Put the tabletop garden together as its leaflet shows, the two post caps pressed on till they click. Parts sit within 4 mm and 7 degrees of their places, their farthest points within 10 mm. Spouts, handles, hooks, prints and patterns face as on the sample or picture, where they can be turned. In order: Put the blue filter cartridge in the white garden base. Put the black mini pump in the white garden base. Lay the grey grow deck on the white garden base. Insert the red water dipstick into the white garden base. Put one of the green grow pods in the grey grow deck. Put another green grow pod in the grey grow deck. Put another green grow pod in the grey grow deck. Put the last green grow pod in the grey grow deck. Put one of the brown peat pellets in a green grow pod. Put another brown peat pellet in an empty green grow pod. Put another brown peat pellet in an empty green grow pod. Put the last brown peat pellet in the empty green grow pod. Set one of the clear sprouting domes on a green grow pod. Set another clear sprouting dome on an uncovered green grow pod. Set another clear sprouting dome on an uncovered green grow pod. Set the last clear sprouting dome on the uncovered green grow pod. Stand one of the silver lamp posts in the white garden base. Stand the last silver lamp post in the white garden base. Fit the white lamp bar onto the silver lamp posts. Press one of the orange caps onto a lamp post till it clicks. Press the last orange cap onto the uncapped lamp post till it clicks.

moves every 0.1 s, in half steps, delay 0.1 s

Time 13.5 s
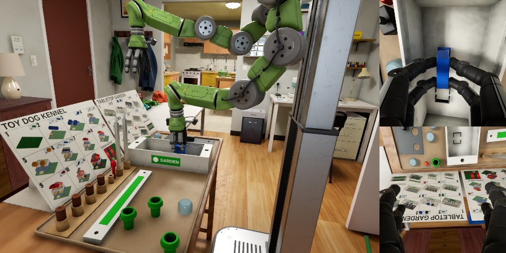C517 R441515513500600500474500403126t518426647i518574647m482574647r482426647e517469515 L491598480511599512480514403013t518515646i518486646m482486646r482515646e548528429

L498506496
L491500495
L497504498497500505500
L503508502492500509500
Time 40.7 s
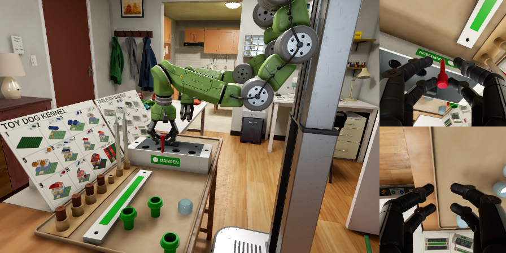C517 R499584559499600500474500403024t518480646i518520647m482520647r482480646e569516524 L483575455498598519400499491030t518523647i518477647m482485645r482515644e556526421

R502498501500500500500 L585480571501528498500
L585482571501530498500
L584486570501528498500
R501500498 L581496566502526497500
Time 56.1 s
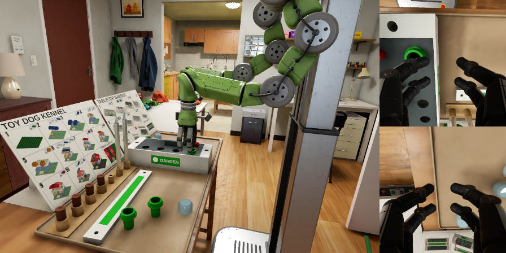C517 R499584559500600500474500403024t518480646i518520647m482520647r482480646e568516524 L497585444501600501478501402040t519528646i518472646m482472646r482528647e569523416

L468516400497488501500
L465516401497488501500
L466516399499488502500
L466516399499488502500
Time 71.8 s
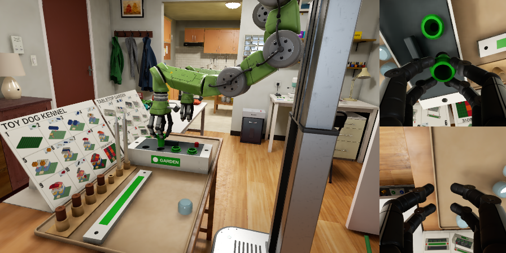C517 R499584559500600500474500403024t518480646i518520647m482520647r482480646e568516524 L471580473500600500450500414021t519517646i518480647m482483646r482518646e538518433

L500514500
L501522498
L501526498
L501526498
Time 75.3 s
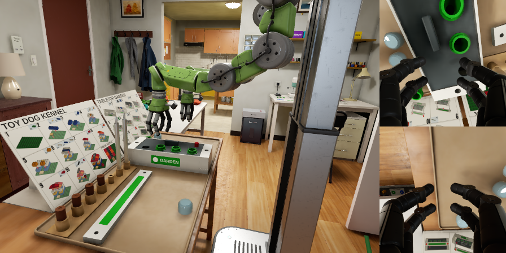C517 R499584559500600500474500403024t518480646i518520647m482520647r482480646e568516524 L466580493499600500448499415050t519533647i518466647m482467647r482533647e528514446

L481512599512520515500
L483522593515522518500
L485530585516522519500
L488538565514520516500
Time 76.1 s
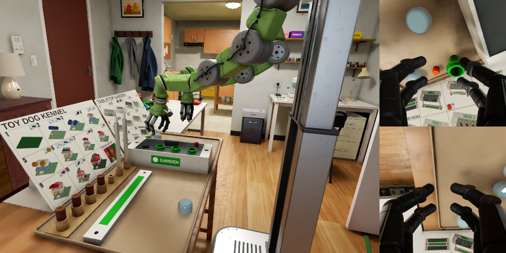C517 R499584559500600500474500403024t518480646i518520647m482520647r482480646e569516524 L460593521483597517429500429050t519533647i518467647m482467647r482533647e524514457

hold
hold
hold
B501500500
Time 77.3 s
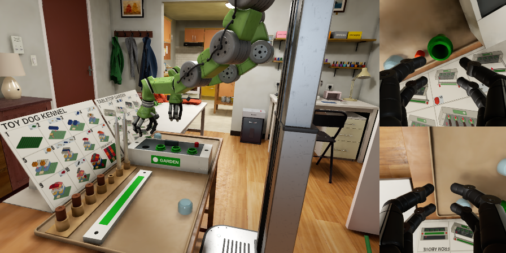C517 R482585562501600500474500403024t518480646i518520647m482520647r482480646e554516527 L443594524484597517429501429050t519533647i518467647m482467647r482533647e510515459

hold
hold
hold
hold
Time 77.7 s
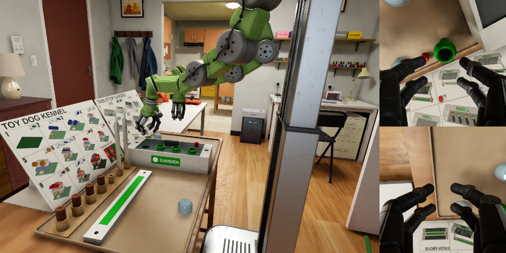C517 R487583561499600500474500403024t518480646i518520647m482520647r482480646e554516527 L447592524482597518429500429050t519533647i518467647m482467647r482533647e510514459

hold
hold
hold
L509508496
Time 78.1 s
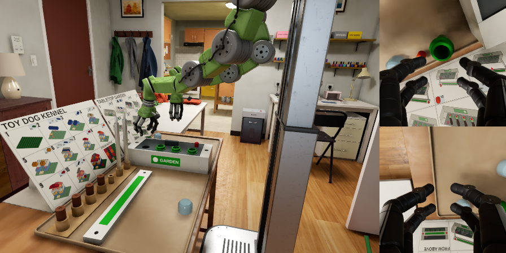C517 R484584562500600500474500403024t518480646i518520647m482520647r482480646e554516527 L445593524483597517429500429050t519533647i518467647m482467647r482533647e510515459

R502498497 L507526497
L502530497
L498524499
L499516497
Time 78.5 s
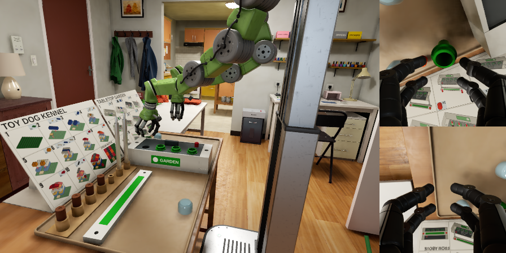C517 R485584562500600500474500403024t518480646i518520647m482520647r482480646e554516527 L446599524483597517429500429050t519533647i518467647m482467647r482533647e509515460

hold
hold
hold
hold
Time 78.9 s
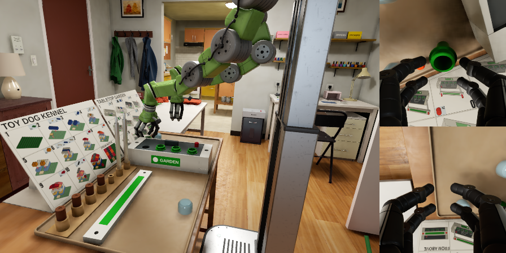C517 R485584562500600500474500403024t518480646i518520647m482520647r482480646e554516527 L446600524483597517429500429050t519533647i518467647m482467647r482533647e509515460

hold
Lt500494500i500506500m500506500r500494500
Lt500488500i500511500m500511500r500489500
Lt500497499i500504499m500505499r500495499
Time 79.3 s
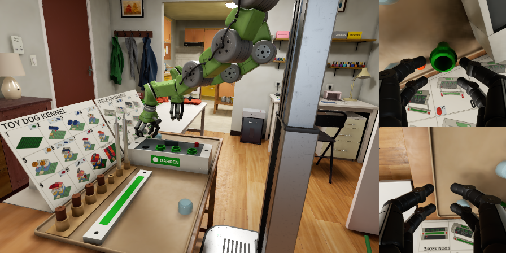C517 R485584562500600500474500403024t518480646i518520647m482520647r482480646e554516527 L446600524483597517429500429041t519528647i518471647m482471647r482528647e509515460

Lt500491498i500513497m500513497r500487497
Lt500499500i500501500m500503500r500497500
Lt500495499i500506499m500505499r500495499
Lt500489497i500514496m500511497r500489497
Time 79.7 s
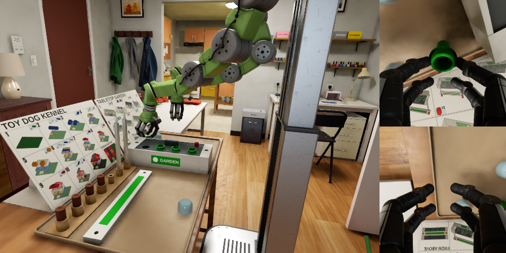C517 R485584561500600500474500403024t518480646i518520647m482520647r482480646e554516527 L446600524483597518429500429035t519525647i518474646m482479646r482521646e509515460

Lt500483494i500524491m500520492r500480492
L501490498i500525491m500518493r500481492
L501476498t500482494i500527491m500513495r500486495
L503458495i500524491m500506498r500494498
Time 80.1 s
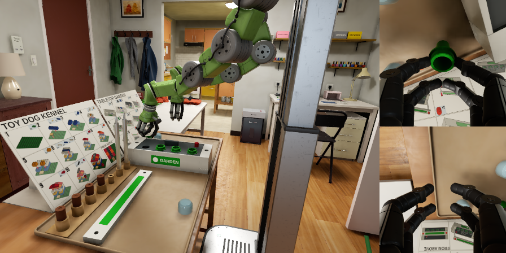C517 R485584562500600500474500403024t518480646i518520647m482520647r482480646e554516527 L446597524483597517429500429031t519523646i518476646m482494640r482506640e509515460

L503440488t500484495i500522493m500504499r500497499
L504432479t500486496i500519494m500501500r500499500
L506432468t500488497i500516495m500499501r500502501
L507436450500500500500t500490497i500514496m500497502r500504502
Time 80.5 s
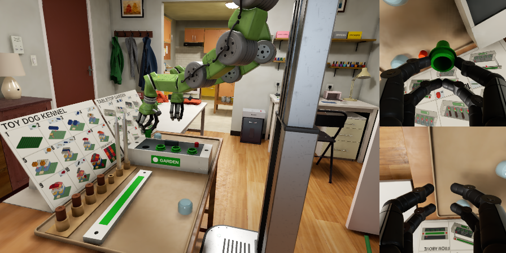C517 R485584562500600500474500403024t518480646i518520647m482520647r482480646e554516527 L447584520482597518429500429032t519523647i518476646m482493642r482507642e513516455

R501498498 L507442427t500491498i500512497m500495502r500505502
L511452410t500493498i500509498m500493502r500506502
L512464397t500494498i500508498m500493502r500506502
L512478392i500507499m500494502r500506502
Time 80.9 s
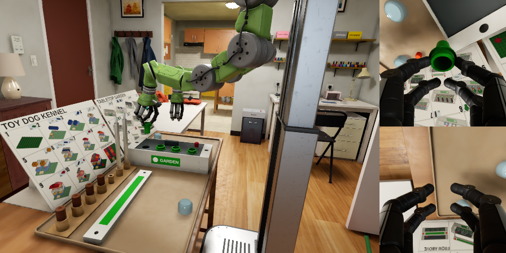C517 R485584562500600500474500403024t518480646i518520647m482520647r482480646e554516527 L449574505482597518429500429033t519524647i518475647m482488644r482512644e521518442

L512490392i500508498m500497501r500503501
L511506406t500491497i500513496m500503499r500497499
L509524428t500490497i500516495m500507498r500493498
L507532455t500489497i500517495m500508497r500492497
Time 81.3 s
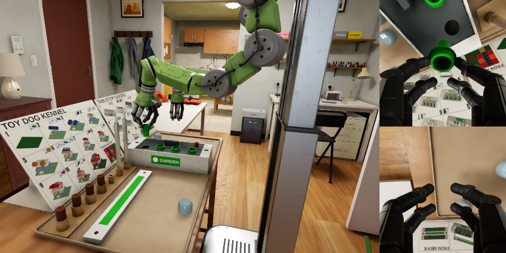C517 R485584561500600500474500403024t518480646i518520647m482520647r482480646e554516527 L451574482482597518429500430032t519523646i518475647m482487644r482512644e529521432

L504528479m500505498r500495498
L502518492t500490497i500515496m500501500r500499500
Lt500492497i500512496m500497501r500503501
L501500498t500493498i500511497m500495502r500505502
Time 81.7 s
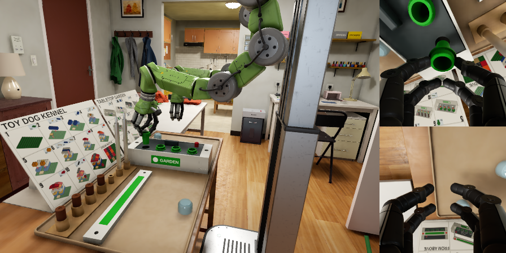C517 R485584561500600500474500403024t518480646i518520647m482520647r482480646e554516527 L452578479483597518429500429032t519523647i518475647m482491643r482508643e531522431

L501498498499500502500t500494499i500509498m500494502r500506502
Lm500496501
Lt500492498i500511497m500499500r500501500
L503506499503500502500
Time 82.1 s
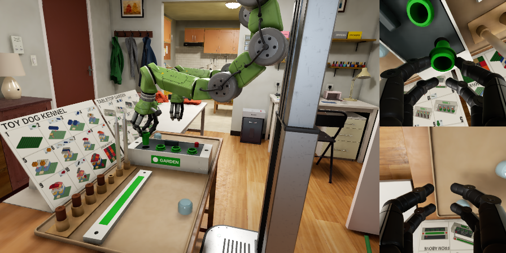C517 R485584561500600500474500403024t518480646i518520647m482520647r482480646e554516527 L451578479482597517429499429033t519524647i518475647m482485644r482514644e531523431

L503516499509500505500i500510498
L502524497510500506500t500493498
L502526497
L502526497
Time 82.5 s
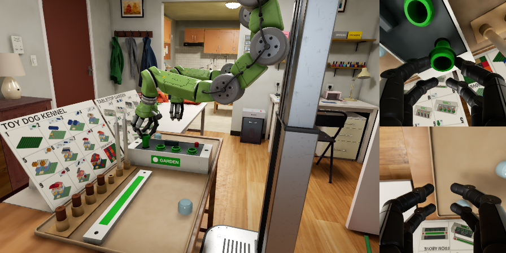C517 R485584561500600500474500403024t518480646i518520647m482520647r482480646e554516527 L451582479479595522429501429033t519524647i518475647m482486644r482513644e533525429

L501524498
L503524499
L502524501
L503520499
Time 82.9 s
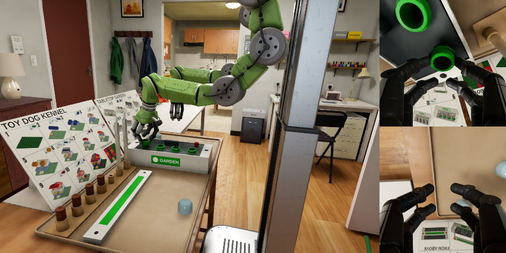C517 R485584561500600500474500403024t518480646i518520647m482520647r482480646e554516527 L451588479479595522429501429033t519524647i518475647m482486644r482513644e533526429

L501514498
L501510498
hold
L503500499i500510497m500499500r500501500
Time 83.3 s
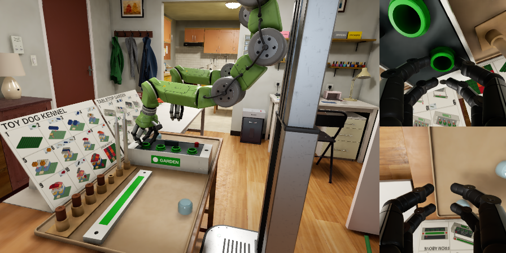C517 R485584561500600500474500403024t518480646i518520647m482520647r482480646e554516527 L451591479479595522429501429033t519524647i518475647m482486644r482513644e533526429

hold
hold
Lt500497499i500505499
Lt500499500i500500501m500501500r500499500
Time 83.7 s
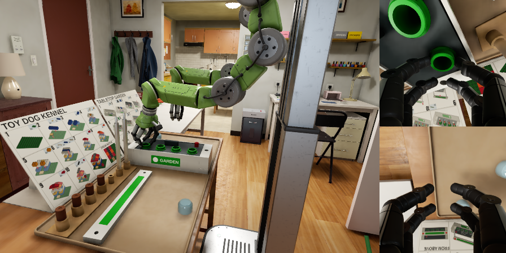C517 R485584561500600500474500403024t518480646i518520647m482520647r482480646e554516527 L451591479479595522429501429033t519524647i518475647m482485644r482514644e533526429

L501496498t500501500i500499500m500499500r500501500
Lt500502500i500498500
Lt500502499i500498499m500497500r500503500
Lt500503500i500497500m500497500r500503500
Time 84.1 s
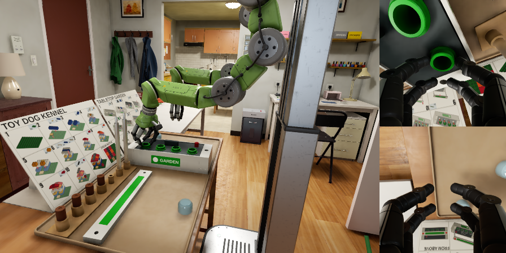C517 R485584561500600500474500403024t518480646i518520647m482520647r482480646e554516527 L451591479479595522429501429038t519526647i518472647m482483644r482516644e533526429

L503498499t500507500i500493500m500488502r500513502
L503486499t500505500i500495500m500487502r500514502
L503472495i500498500r500512502
L510472469498500499500m500493501r500507501
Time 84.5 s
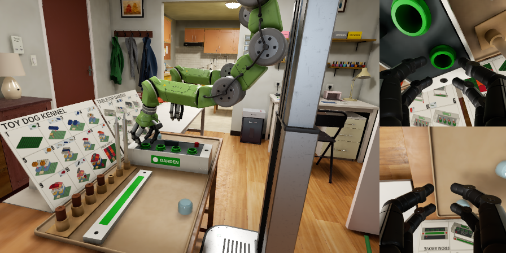C517 R485584561500600500474500403024t518480646i518520647m482520647r482480646e554516527 L452587478479595522429501429048t519531647i518467647m482471646r482529646e534526429

L518478436497500498500
L525490410496500495500
L528498397494500494500r500501500
L521504393493500493500r500501500
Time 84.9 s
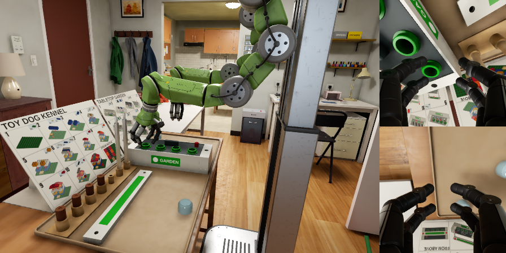C517 R485584561500600500474500403024t518480646i518520647m482520647r482480646e554516527 L457586458482596519429501430047t519531647i518468647m482469647r482531646e542525424

L509508393493500493500
L485508395491500495500
L462508401491500495500
L441508409491500495500
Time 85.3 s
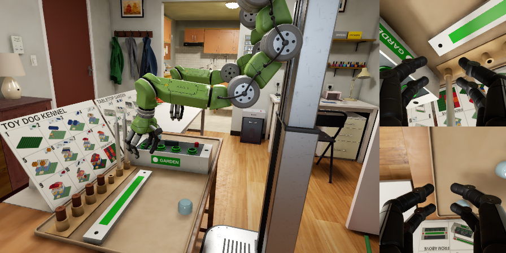C517 R485584561500600500474500403024t518480646i518520647m482520647r482480646e554516527 L454587438486598515429501430047t519531647i518468647m482469647r482531646e540525423

L424508421491500495500
L413506432491500495500
L411504443491500495500
L419502452493500496500
